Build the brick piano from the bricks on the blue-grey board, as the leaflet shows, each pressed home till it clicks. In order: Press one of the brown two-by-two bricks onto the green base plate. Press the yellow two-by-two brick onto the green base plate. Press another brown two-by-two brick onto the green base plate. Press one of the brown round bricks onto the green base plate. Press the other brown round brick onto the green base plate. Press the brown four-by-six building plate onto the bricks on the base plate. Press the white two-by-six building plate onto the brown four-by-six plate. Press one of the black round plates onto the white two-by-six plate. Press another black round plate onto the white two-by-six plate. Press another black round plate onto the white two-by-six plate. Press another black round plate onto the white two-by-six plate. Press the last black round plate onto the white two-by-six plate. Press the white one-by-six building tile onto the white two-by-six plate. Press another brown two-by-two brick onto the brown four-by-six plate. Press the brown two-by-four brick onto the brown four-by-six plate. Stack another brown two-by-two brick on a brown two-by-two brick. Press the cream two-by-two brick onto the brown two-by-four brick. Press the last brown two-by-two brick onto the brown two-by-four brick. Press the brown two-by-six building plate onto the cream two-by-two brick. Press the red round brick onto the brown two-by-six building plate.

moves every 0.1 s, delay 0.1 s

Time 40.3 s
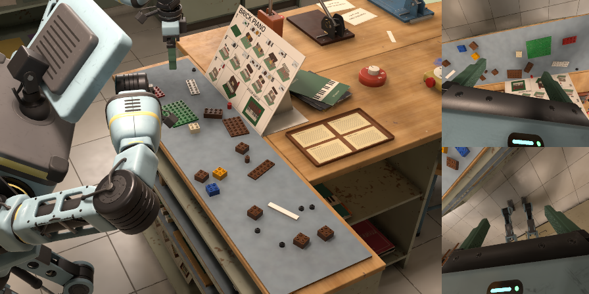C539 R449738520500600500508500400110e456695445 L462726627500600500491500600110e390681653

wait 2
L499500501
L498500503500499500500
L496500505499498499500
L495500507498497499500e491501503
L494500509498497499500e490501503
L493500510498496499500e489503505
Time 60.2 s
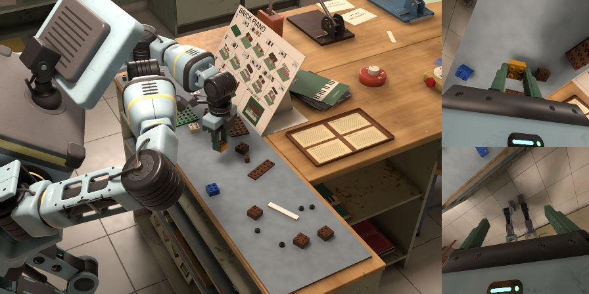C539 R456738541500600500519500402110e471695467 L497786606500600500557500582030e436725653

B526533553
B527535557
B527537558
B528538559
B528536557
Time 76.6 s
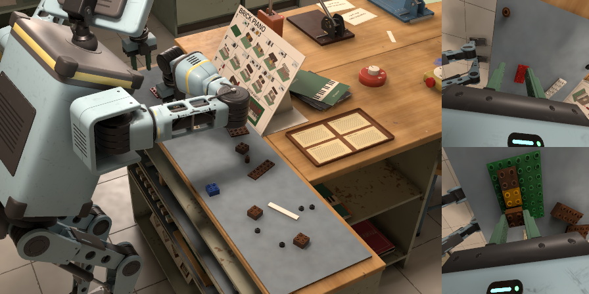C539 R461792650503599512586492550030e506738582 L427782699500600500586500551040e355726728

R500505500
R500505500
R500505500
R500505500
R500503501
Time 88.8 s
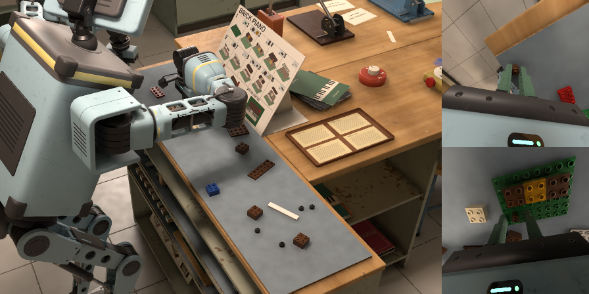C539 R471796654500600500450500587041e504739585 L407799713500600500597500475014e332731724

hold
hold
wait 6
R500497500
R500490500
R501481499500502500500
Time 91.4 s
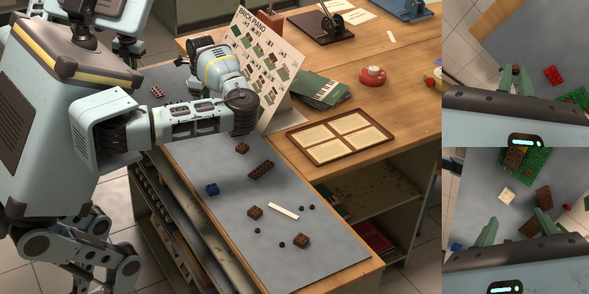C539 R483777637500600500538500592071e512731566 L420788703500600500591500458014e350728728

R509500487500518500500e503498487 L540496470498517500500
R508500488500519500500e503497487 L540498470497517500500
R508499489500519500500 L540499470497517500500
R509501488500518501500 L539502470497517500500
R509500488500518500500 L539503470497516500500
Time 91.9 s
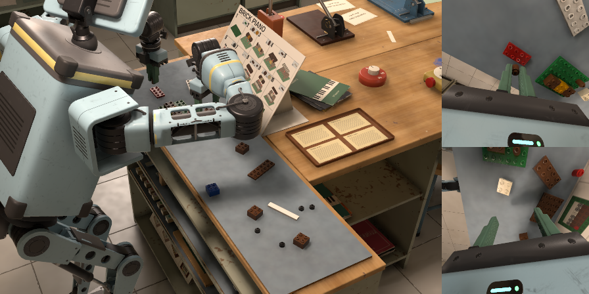C539 R487777631500600500566500575071e514730560 L439787688499600497575499433014e372727726

R509501488500518500500 L538506471496516499500
R509502488500518500500 L535509474496515499500
R509503488500519500500 L528514479497512499500e530507486
R508503489500518500500 L518515486497508500500
R506504491500514500500 L508512494
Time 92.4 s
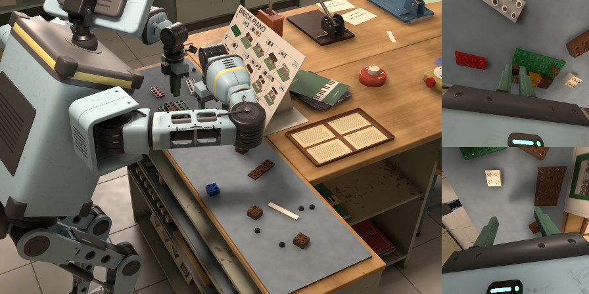C539 R493778624500600500589500545071e515731550 L460792673497599490551493414014e396731718

R504506494500510500500 L502508499498501500500
R503507497500506500500 L501503501
R502506498
L500500500
hold
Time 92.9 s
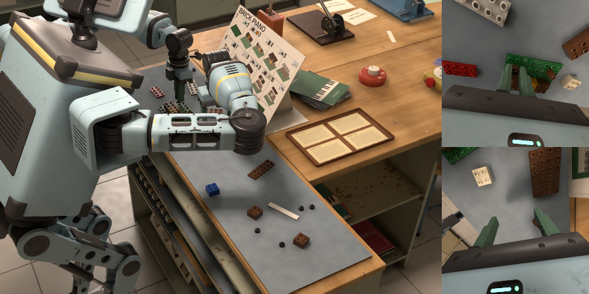C539 R495781622500600500595500532071e515733548 L461795672497599488550491414014e397733717

hold
hold
L499502499
L499503498
L499503498
L500503498
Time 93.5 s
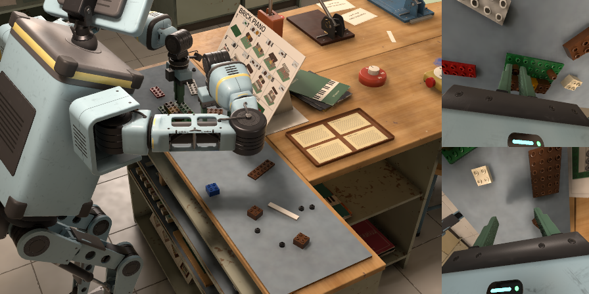C539 R495781622500600500595500533071e515733547 L461796671497599488550491414014e397733717

L500503498
L499503498503500499500
L499502499509500497500
L500503499511500497500
L500505500
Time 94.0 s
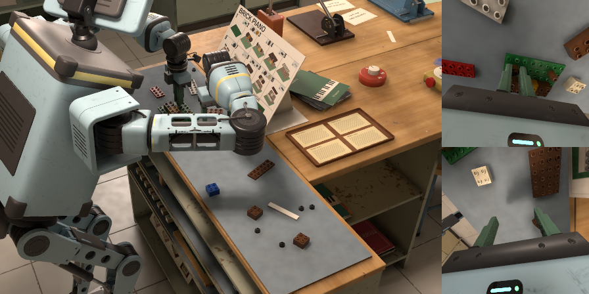C539 R495781622500600500595500533071e515733548 L461797671500600498550499413014e398732716

L500506500502500500500
L500507500
L500509500
L501500500
L500500500
hold
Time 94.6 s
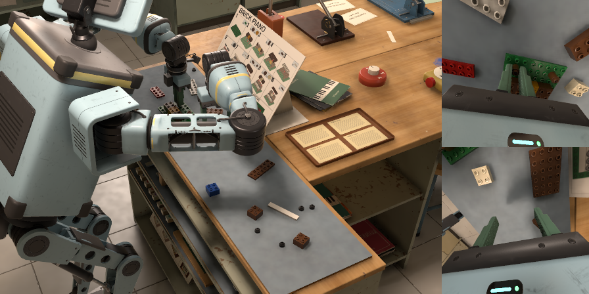C539 R495781622500600500595500533071e515733547 L461797671500600500550500413014e399732716

hold
hold
hold
L500500501500500500525
hold
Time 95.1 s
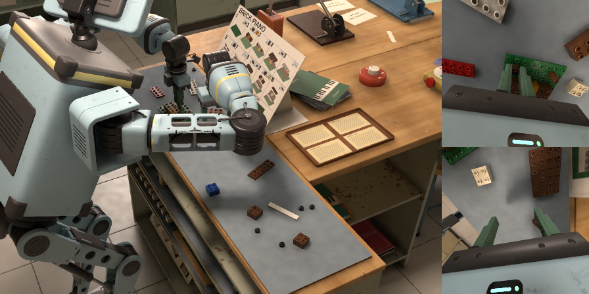C539 R495781622500600500595500533071e515733547 L461797671500600500550500413015e399732716

hold
hold
hold
R503501504 L500494500
R507503509 L500485500
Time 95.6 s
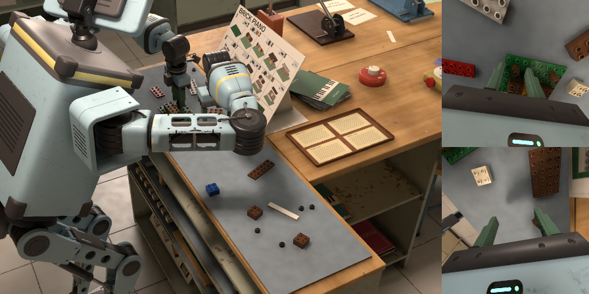C539 R495781622500600500595500533071e515733548 L461797671500600500550500413039e399732716

R513505516 L498476504500496500500
R518507523 L495470510499491500500
R522511529 L492472517499487500500
R524513531 L490480522500483500500
R521515526 L490486524500481500500e482490508
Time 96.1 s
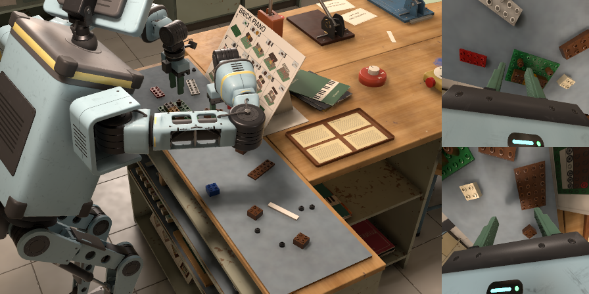C539 R504785633500600500595500533071e514735559 L458784676500600500562500422039e392726719

R515515519500500499500 L490491524500481500500
R509512511 L490493524500482500500
R503508504 L489495523500482500500
R501505501 L489496523500481500500
L490497523500481501500
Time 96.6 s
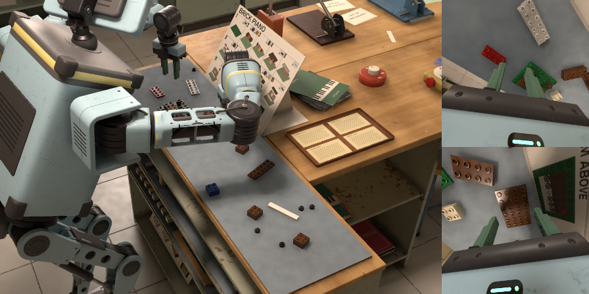C539 R510791641500600500595500533071e512738564 L453779688501600500584499446039e384724723

L490498524500481501500
L490499524500482500500
L489499524500482500500e483498504
L489499524500481500500e484496503
L490500523501481500500
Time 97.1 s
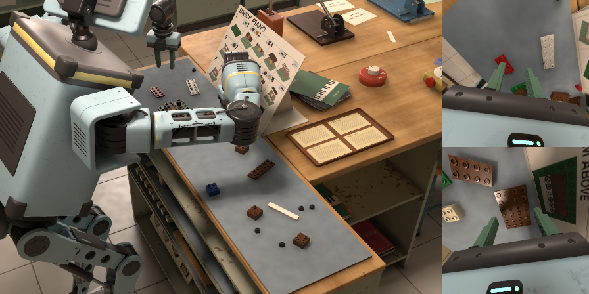C539 R510792641500600500595500533071e512738564 L447778703500600499598500482039e372723726

L490501523501482500500
L490503524500482500500
L490503524500482500500
L491504521500484500500
L493505516500487500500
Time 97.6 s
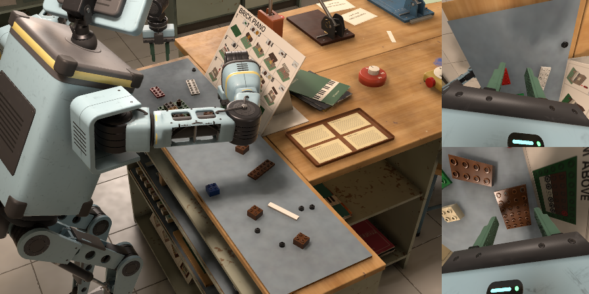C539 R510792641500600500595500533071e512738564 L442779714500600500599500514039e366724727

L496507510500492500500
L498507504500496500500
L499505501
hold
L500500500
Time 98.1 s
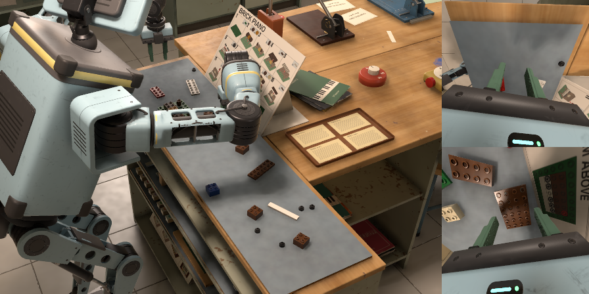C539 R510792641500600500595500533071e512738564 L440782719500600500596500528039e363726728

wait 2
R499504500
R499508501500501500500
R499511501
R500512501
R500511500
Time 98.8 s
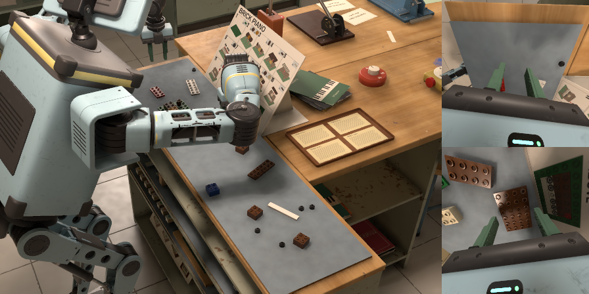C539 R510795641500600500595500532071e512740564 L440782719500600500596500528039e363726728

R500507500
hold
hold
R500500500500500500460
R500500500500500500460
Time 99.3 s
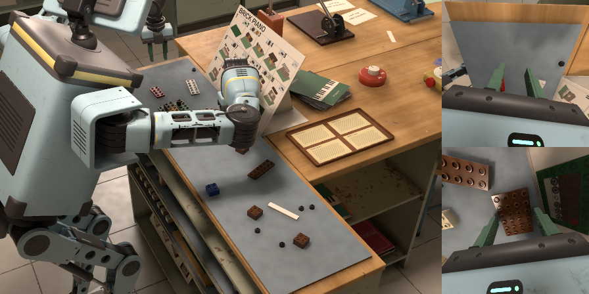C539 R510798641500600500595500532071e512741564 L440782719500600500596500528039e363726728

R500500500500500500460
R500500500500500500490
R500499500500500500490
R500493500500500500490
R500485500
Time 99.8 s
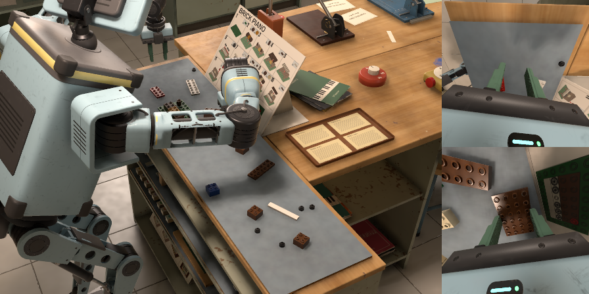C539 R510797641500600500595500532057e512740564 L440782719500600500596500528039e363726728

R496474502e502485502
R489466504500499500500e501480505 Le500497501
R476467508500497500500
R463473514501495500500
R454484517501494500500
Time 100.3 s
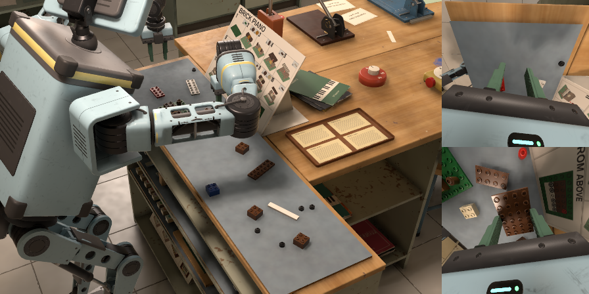C539 R500781645501600501593499536057e512733568 L440782719500600500596500528039e363725728

R451490518502494500500
R450495517503494499500e491497523
R450499517504494499500e489498525
R451504517503494499500e487502527
R452509517503494500500e485505528
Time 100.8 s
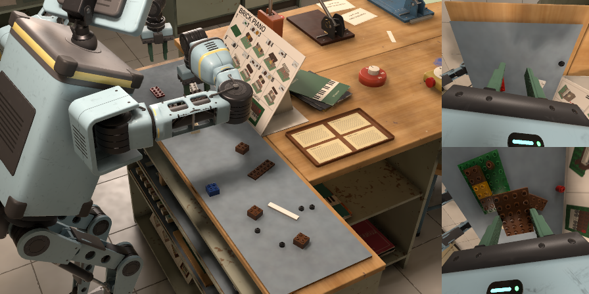C539 R475779653502600506589496545057e507731579 L440782719500600500596500528039e363725728

R462515513503495500500
R475519508503497499500
R487517504503498499500
R495511501503499500500
hold
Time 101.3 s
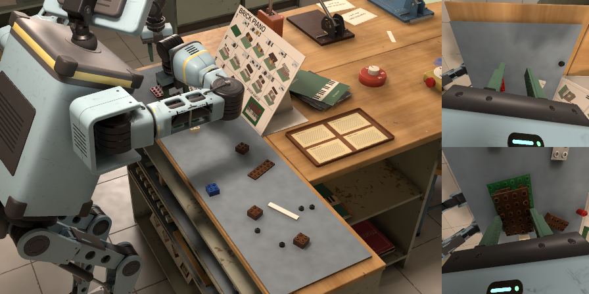C539 R460787658503599512586492550057e502736588 L440782719500600500596500528039e363725728

hold
R500500500
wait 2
R500501500
R501502500500501499500
R501503500
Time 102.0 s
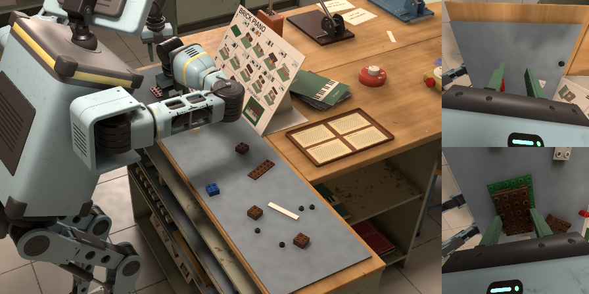C539 R460788658503599512586492550057e502737588 L440782719500600500596500528039e363725728

R500502501
R500502501
R500502501
R500502502
R501502502
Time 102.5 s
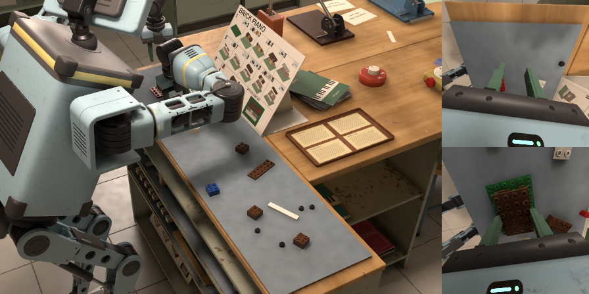C539 R460789659504599512586491550057e502738589 L440782719500600500596500528039e363725728

R501502502498500501500
R500503501495500502500
R500504501493500502500
R500505501492500502500
R500506500
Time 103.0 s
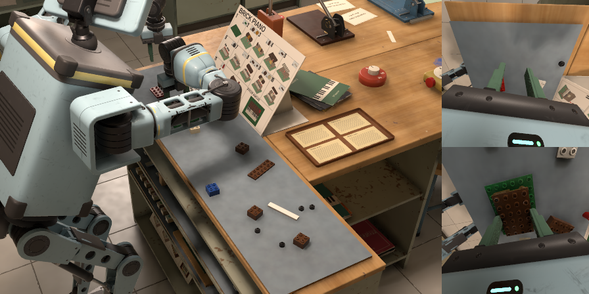C539 R461790659500600501587499550057e499738592 L440782719500600500596500528039e363725728

R500507500
R500509500
R500511500
R500513500
R500515499
R500516499500500499500
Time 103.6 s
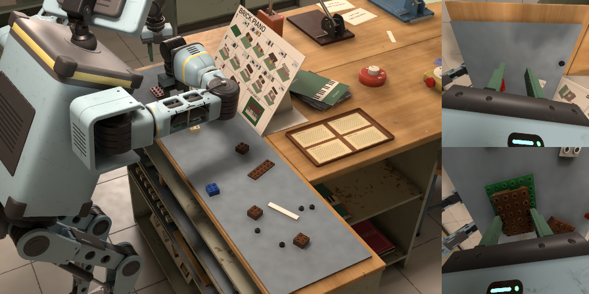C539 R461791659500600501587499550057e499738593 L440782719500600500596500528039e363725727

R500518499
R500520499
R500523499
R501500501500500500500
R500498500
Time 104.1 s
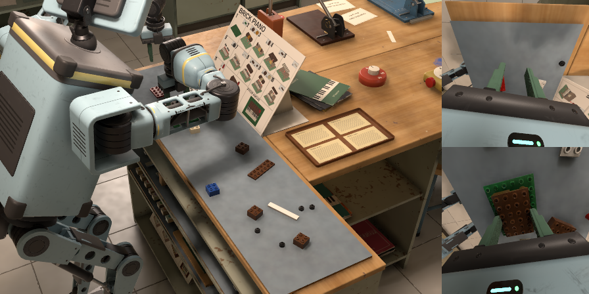C539 R461792659501600501586499550057e499739593 L439782719500600500596500528039e363725727

hold
hold
hold
hold
hold
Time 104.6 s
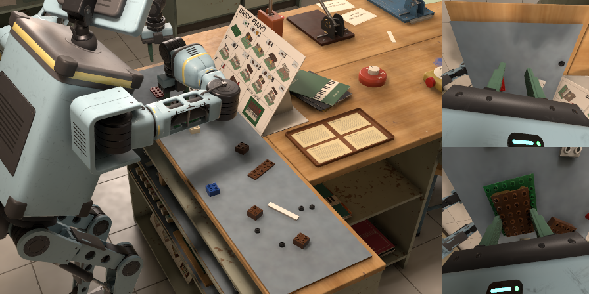C539 R460791659501600501587499550057e499739592 L440782719500600500596500528039e363725728

hold
R500499500500500500510
hold
R500500499
hold
hold
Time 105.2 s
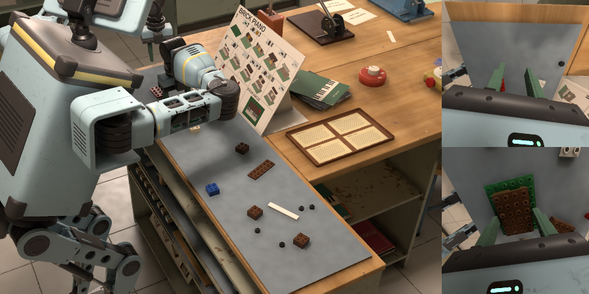C539 R461791659501600501587499550067e499739592 L440782719500600500596500528039e363725728

R501496498499501500500
R503490495498502501500
R508488484499505501500 L504501497
R515490471500509500500 L510502494
R521493462500512500500 L520503488
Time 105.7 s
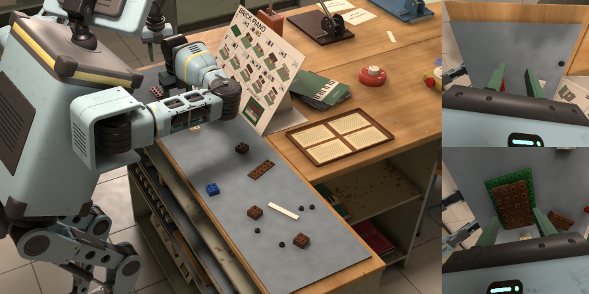C539 R463787654500600500589500545067e503737586 L441783718500600500596500528039e365725727

R523496456499514500500e522497457 L528504483
R524499454499514500500e520498453 L534505480
R525500454500514500500e517500450 L537506478
R525500453500514501500e514500447 L539508477
R524500454499515501500 L539510477
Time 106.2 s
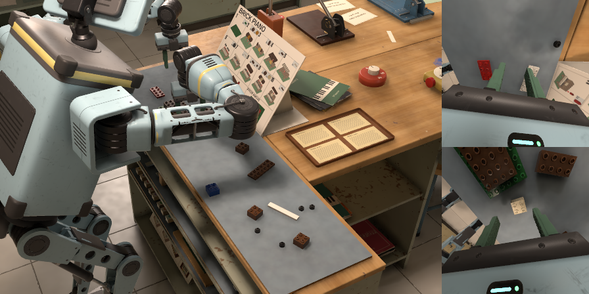C539 R476786630500600500598500520067e513737560 L458785708500600500596500528039e385726723

R525500454499515500500 L533512480
R525500454499514500500 L524514485
R524500453500514500500 L514513492
R524500454500514500500 L505510497
R525500454499515500500 L501505500
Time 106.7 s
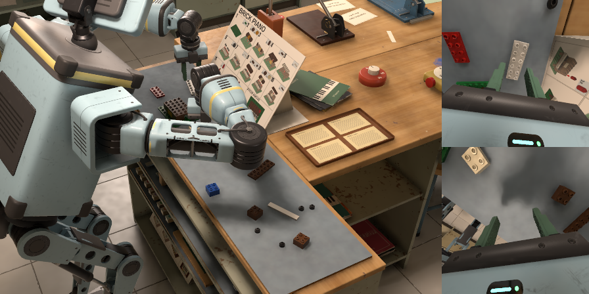C539 R490786604500600500600500493067e514736528 L471792700500600500596500528039e396730717

R524500454499515500500e486492446
R524500454500514500500e482491447 Le501496499
R525500454500514500500e478492450
R525500454499514500500
R525500454500514500500
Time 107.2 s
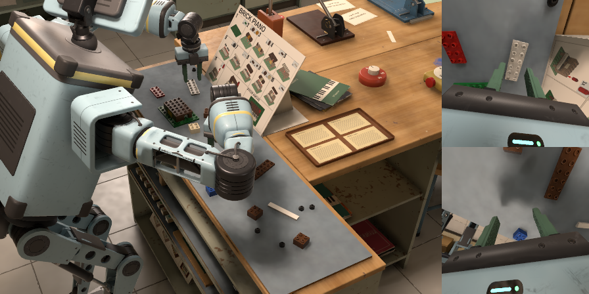C539 R503786579500600500594500466067e503733500 L471793700500600500596500528039e396730718

R525500453500515500500
R525500453499515500500
R524500454499514500500
R525500454500514500500 L500501500
R525500453500515500500
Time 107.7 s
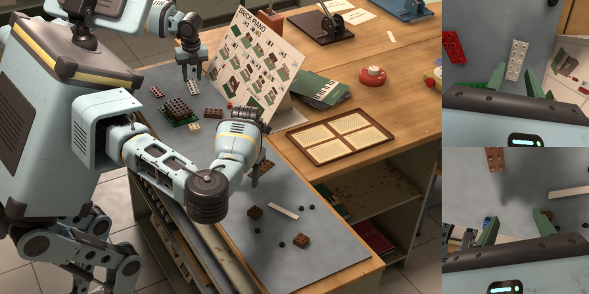C539 R515786556499600500583500443067e490730484 L471793700500600500596500528039e396730718

R525500453500515500500
R525500454499515499500
R524501454499514499500
R524502453500514500500
R524504454500514500500
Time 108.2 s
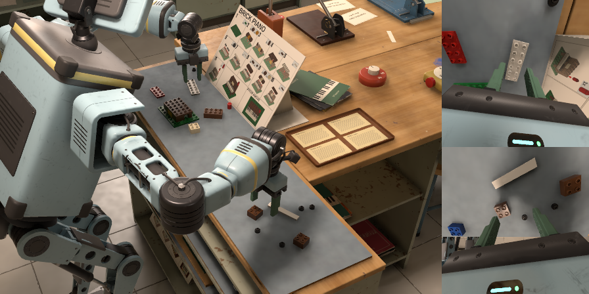C539 R530786528499600500562500421067e476726473 L471793700500600500596500528039e396730718

R521508461499512500500
R516511470499510500500e498503498
R509511483500506499500
R504509493500502499500
R501507498
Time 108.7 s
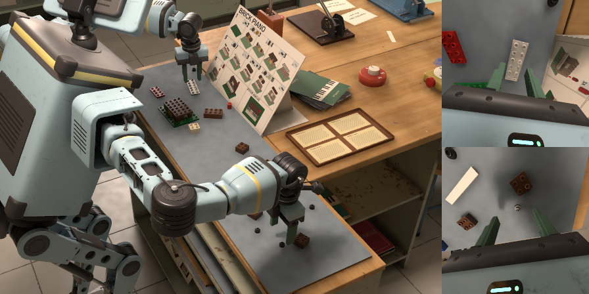C539 R539791512499600500547501412067e474726472 L471793700500600500596500528039e396729717

R501502500
R500500500
hold
hold
L500503500
L500507500500501500500
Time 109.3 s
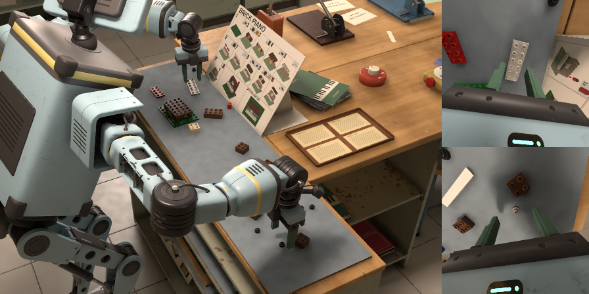C539 R539792511500600500547500412067e474726472 L471793700500600500596500528039e396730717

L500511500
L500513500
L500511500
L500506500
L501502500
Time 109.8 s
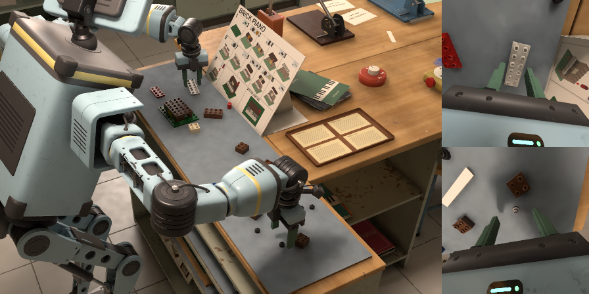C539 R539792511500600500547500412067e474726472 L471798700500600500596500527039e397732717

L500501500
hold
hold
R500500500500500500460 L500500500500500500461
R500500500500500500460
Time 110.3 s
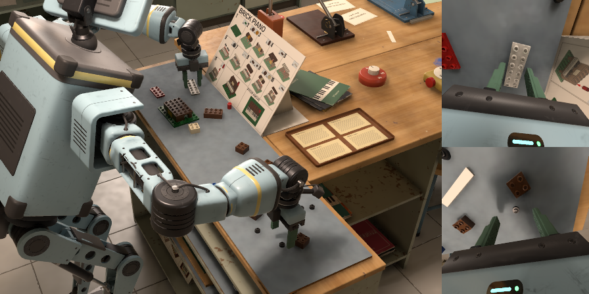C539 R539792511500600500547500412066e474726472 L471799700500600500596500527039e397733717

R500500500500500500464
hold
hold
hold
hold
R500503500 L500495499
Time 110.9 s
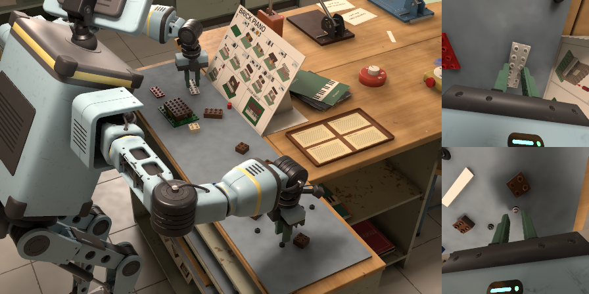C539 R539792511500600500547500412024e474726472 L471799700500600500596500527024e397733717

R501508500 L500488499
R501511499 L499480493500498500500
R500513499 L497475484500497500500
R500510500 L494476474500496499500
R500506500 L493480465499494497500e498488501
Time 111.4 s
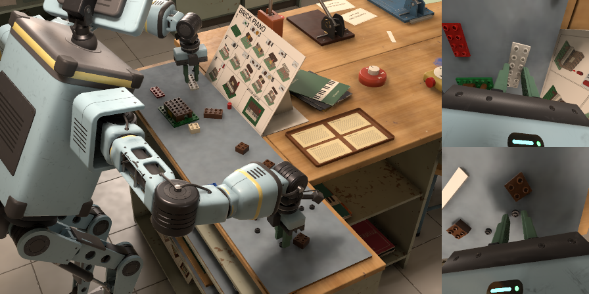C539 R539797511500600500547500412024e475727472 L470788693501600500595499531024e396728718

R500503500 L491487459499492497500e499489500
L491492457499492498500
L492496457498492497500
L491500457498492497500
L491503463498493497500
